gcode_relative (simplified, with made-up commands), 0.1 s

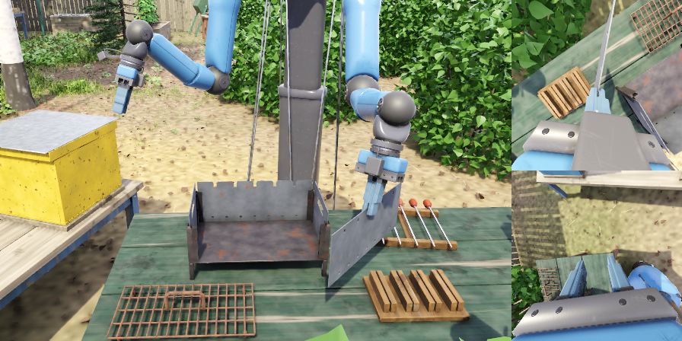R 449 -387 341, 35 -17 -92, -86 -45 -25, 40. L 576 364 229, 32 -10 -94, -32 -95 -1, 2. Base. Camera 1462 450 687, -85 -34 -40, -38 93 1

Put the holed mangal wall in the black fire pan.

T2 G91 G1 X9.2 Y-25.2 Z7.6 A0.4 B0.0 C-6.4 S0.0
